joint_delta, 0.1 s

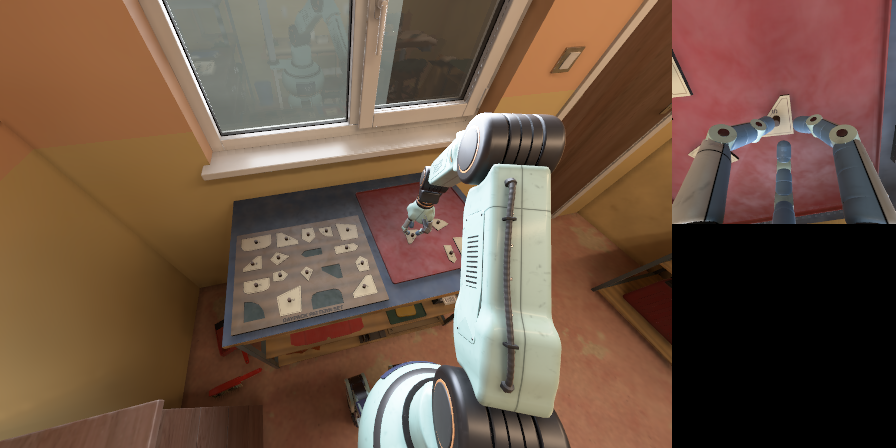R joints 23 45 92 5 37 -69, 491 -213 57, 0 0 -100, 73 69 0, 26, tips 0 -21 147, 18 10 147, -18 11 146. Torso joints 289. Base. Head -13 52. Camera 45 193 754, 61 -14 -78, -22 -98 0

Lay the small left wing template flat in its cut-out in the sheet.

R509509490499497499501i500500499m500500500 B500500500 E500499
